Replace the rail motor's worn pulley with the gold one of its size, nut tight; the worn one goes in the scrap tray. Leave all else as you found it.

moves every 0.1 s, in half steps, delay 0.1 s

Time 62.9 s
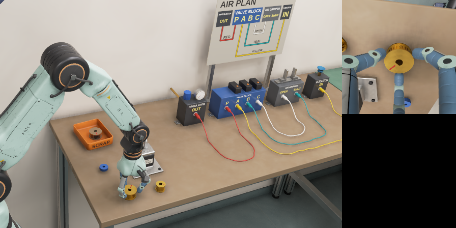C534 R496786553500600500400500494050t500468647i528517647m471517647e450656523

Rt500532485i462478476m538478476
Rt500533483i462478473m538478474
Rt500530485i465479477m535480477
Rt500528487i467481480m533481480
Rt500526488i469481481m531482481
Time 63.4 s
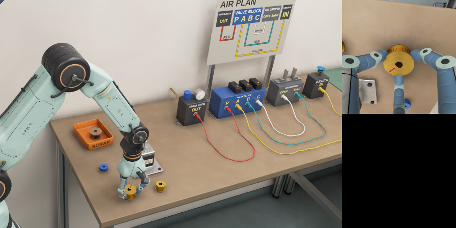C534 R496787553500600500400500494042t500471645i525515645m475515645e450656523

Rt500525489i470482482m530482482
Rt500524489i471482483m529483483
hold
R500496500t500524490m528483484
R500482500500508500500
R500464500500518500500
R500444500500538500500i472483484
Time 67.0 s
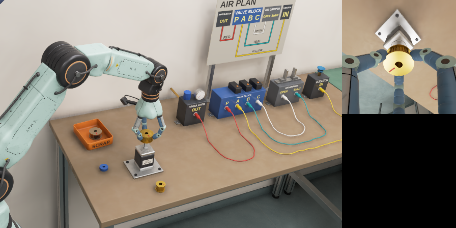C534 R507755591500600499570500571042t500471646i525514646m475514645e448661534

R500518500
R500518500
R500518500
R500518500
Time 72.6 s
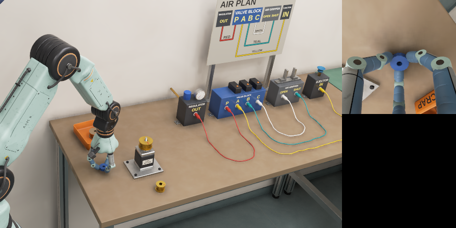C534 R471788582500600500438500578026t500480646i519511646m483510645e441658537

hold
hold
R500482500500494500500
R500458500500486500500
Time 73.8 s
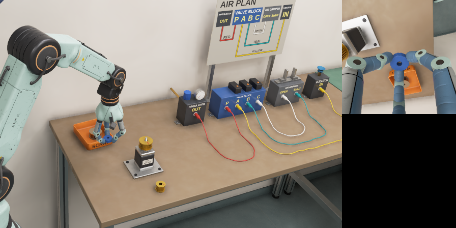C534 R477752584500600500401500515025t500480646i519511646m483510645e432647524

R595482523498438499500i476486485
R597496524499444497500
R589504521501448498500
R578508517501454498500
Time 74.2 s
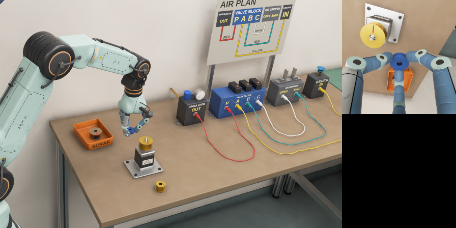C534 R495748588500600500403500474025t500480645i519511646m483510645e440653529

R551516511501466498500t500520490i475485485m523486486
R524520507501478498500
R508514502501490498500t500517491i478486487m520488488
Rt500514494i483489491m515490492
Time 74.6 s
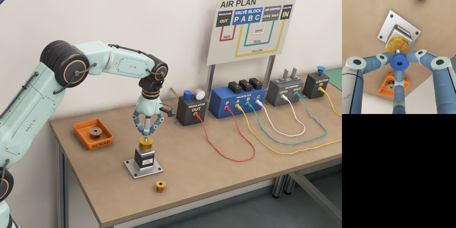C534 R507751591500600500414500449025t500480645i519511646m483510645e448660533

hold
hold
R499502502m516491492
R498504503
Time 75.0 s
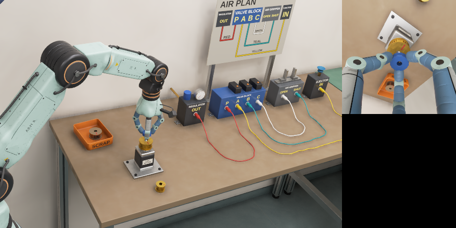C534 R507752590500600500414500449025t500480646i519510646m483510646e448660534

R499508502t500514494i484490492m515491492
R500512500
R500512500
R500512500t500513494i485490492m514491493
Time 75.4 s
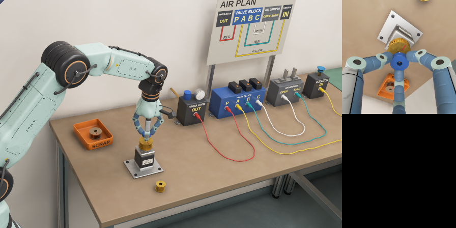C534 R507754591500600500414500449026t500480646i519511646m483510646e448660534

R500510500m514492493
R502508501
R502506501
R500504500
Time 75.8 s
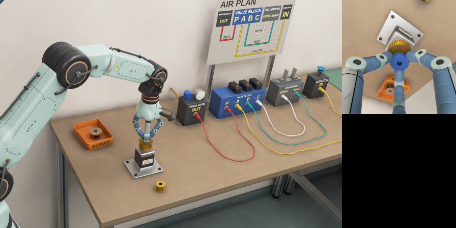C534 R507756591500600500414500449026t500480646i519510646m483510646e449661534

R500502500500502500500i484490491m515491492
R500502500500510500500t500515493i482489490m517489491
R500502500500528500500t500517492i480487489m519488489
R500502500500550500500t500518491i478487487m520487488
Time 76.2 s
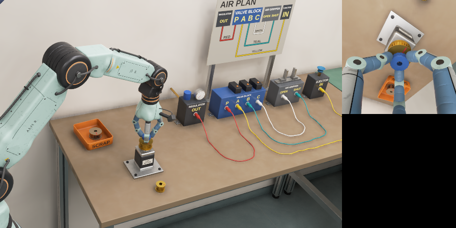C534 R507756591500600500413500451026t500480646i519510646m483510646e449661534

R500502500500574500500
R500502500499592502500
R501502498501600503500
R501502498502600501500
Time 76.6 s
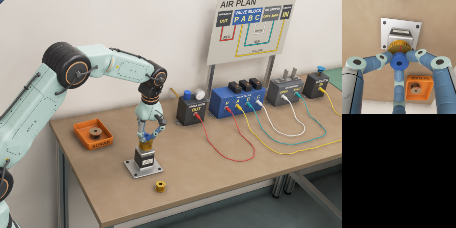C534 R507756591500600500400500502025t500480646i519510646m483510646e449661535

R501502498500604500500
R498502499499600502500
R498502499501600503500
R498502499502600501500
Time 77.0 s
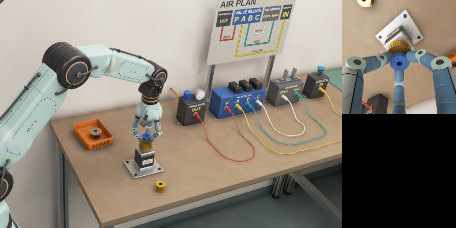C534 R507756591500600500430500571025t500480646i519510646m483510646e449661535

R498502499500604500500
R498502499499602502500
R498502499501602503500
R498502499502600501500
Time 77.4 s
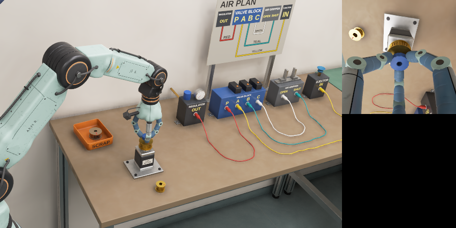C534 R507756591500600500499500600025t500480646i519510646m483510646e449661535

R498502499500602500500
R497502501500602500500
R497502501502602501500
R497502501502602501500
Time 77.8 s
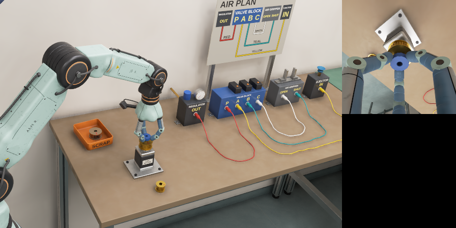C534 R507756590500600500569500572025t500480646i519511646m483510646e449661534

R499502502502602501500
R499502502502600501500
R499502502502602501500
R499502502500602500500
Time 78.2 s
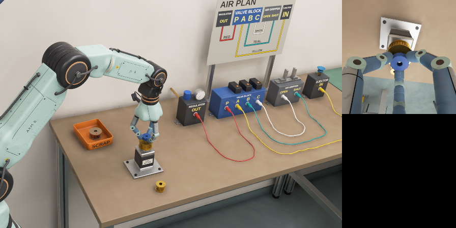C534 R507756590500600500600500504025t500480646i519511646m483510646e449661534

R499502502500600500500
R499502502502600501500
R499502502502604501500
R499502502502602501500
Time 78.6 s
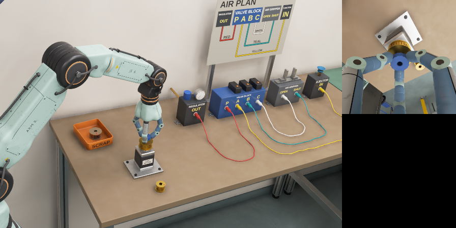C534 R506757591500600500574500433025t500480646i519511646m483510646e449661534

R501502503500600500500
R502502501500602500500
R502502501502602501500
R502502501502600501500
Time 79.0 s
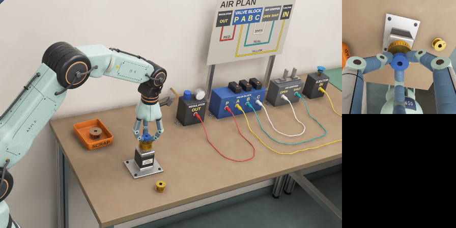C534 R506757591500600500507500400025t500480646i519510646m483510646e449661535

R500502500500578500500
R500502500500554500500
R500502500500528500500
Rt501518491m519486488
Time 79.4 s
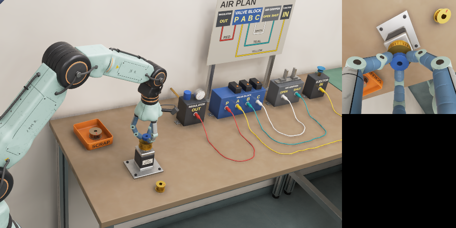C534 R507757591500600500449500414025t500480646i519510646m483510646e449661535

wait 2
Rt501510496i489493495m510493495
Rt500501500i500499500m501500500
Rt500498500i502501500m498501500
Rt500496500i503502500m497502500
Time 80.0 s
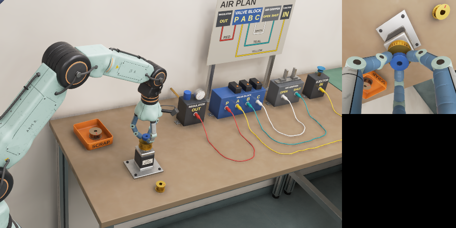C534 R507756591501600500446500416028t500479646i521511646m482511646e449661535

Rt500492500i506504500m492504500
Rt500492500i506504500m492504500
Ri503503500
Rt500498500
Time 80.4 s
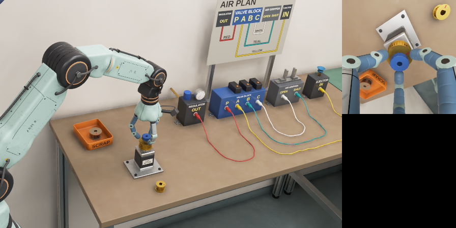C534 R507757591500600500446500416043t500470646i526515646m475514646e449661535

hold
Rm500500501
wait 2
R500500500500480500500t500502500i498498500m503499499
R500498500500458500500t500506498i493496498m507496497
R500498500500428500500t500502500i498499500m503498499
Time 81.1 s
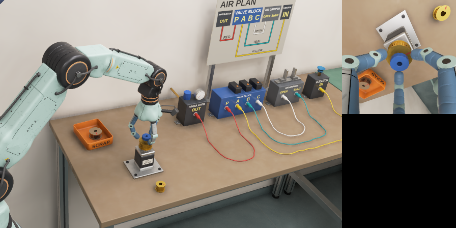C534 R507757591500600500455500411043t500471646i525515646m475515646e449661535

R501498498500404500500t500498501i502501501m498501501
R501498498498394499500
R500498500498392499500
R500500500500390500500
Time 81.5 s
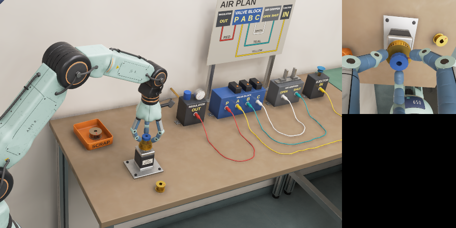C534 R507756591500600500526500403043t500470647i525515647m475514646e449661535

R500500500500392500500
R500500500500392500500
R500500500500392500500
R500500500500392500500
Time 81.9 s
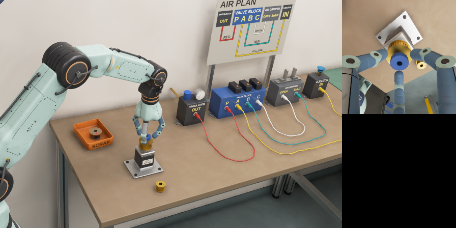C534 R507756591500600500589500453044t500470647i526515647m475515646e449661534

R500500500501392498500
R500500500501390498500
R500500500498390499500
R500500500498390499500
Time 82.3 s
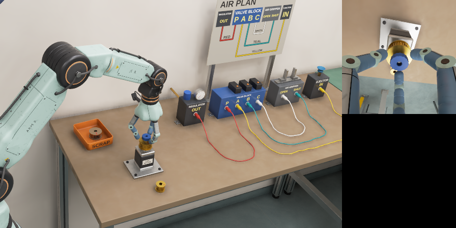C534 R507756591500600500597500523044t500470647i526515647m475515646e449661534

R502500501500392500500
R500500500500392500500
R500500500498390499500
R500500500499392497500
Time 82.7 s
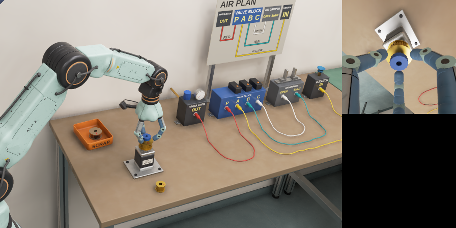C534 R507756591500600500548500588044t500470647i526515647m475515646e449661534

R500500500500392500500
R500500500500392500500
R500500500498392499500
R500500500499390497500
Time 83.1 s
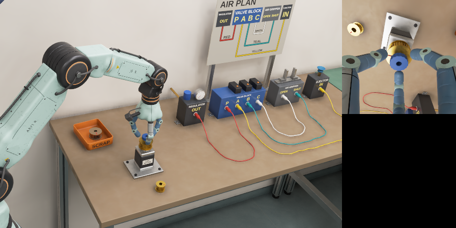C534 R507756591500600500468500595044t500470647i526515647m475515646e449661534

R499500502501394498500t500505500i495497500m504498500
R500500500500414500500
R500500500498438499500t500505500m504497500
R500500500500460500500t500505500i496498500m504497500
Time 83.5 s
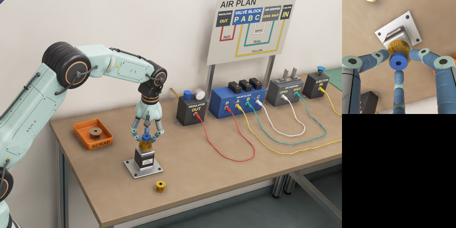C534 R507756591500600500409500542035t500474647i522513647m478513647e449661535

R500500500500478500500t500503499i496498499m504498499
Rt500512495i485491493m514492493
R500500500500500500500t500514494i483490491m516491491
R500500500500518500500t500514493i483490490m516491491
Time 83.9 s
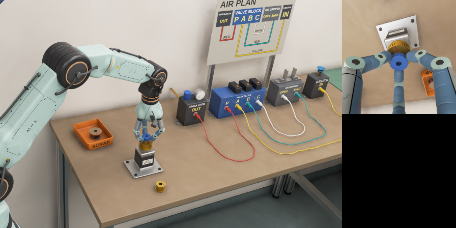C534 R507756591500600500404500528027t500478646i518511646m482510645e449661534

R500500500500540500500t500514493i482489490m517490491
R500500500500568500500
R500498500500592500500t500515493i480488489m518489490
R500498500502600501500t500516493i479488488m519488489
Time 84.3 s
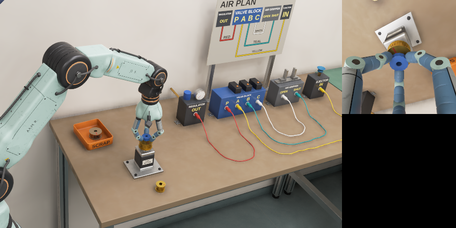C534 R507757591500600500416500555026t500479645i518510646m482511645e449661535

R500500500502600501500
R500500500500602500500t500516492
R500498500500604500500
R500498500502602501500
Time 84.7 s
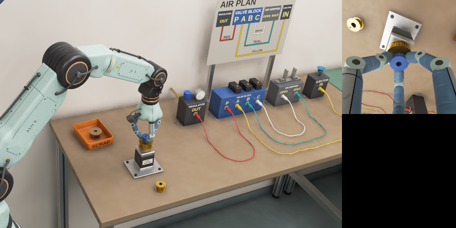C534 R507757591500600500478500598025t500479646i517511646m483510645e449661535

R500500500502602501500t500516493i481487488m518489490
R500500500502604501500
R500498500502602501500
R498498499499602502500
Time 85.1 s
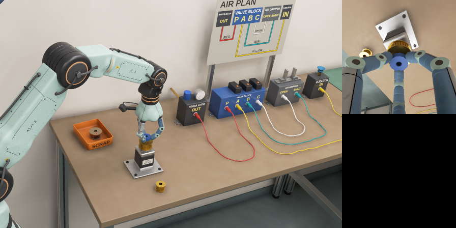C534 R507757591500600500553500585025t500479646i518510646m483510645e449661534

R498500499499602502500
R500500500502602501500
R500498500502602501500
R500500500500602500500t500514493i481488489m516489491
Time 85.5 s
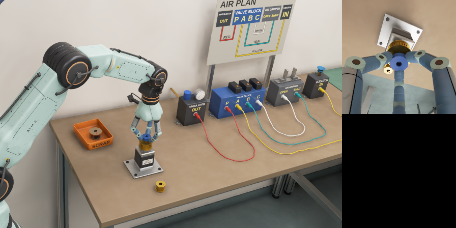C534 R507757591500600500597500523025t500479646i518510646m483510645e449661535

R499500502500602500500
R497498501500602500500
R500500500500600500500
R500500500502602501500
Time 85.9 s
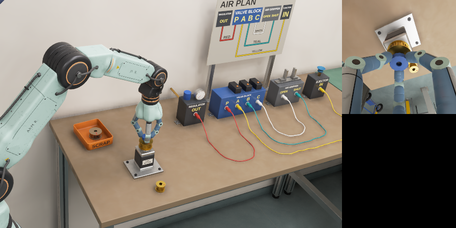C534 R507757591500600500586500448026t500479646i518510646m483510645e449661535

R500500500502602501500
R499500502500602500500t500515493i481488488m517489490
R499500502500600500500
R500500500500602500500
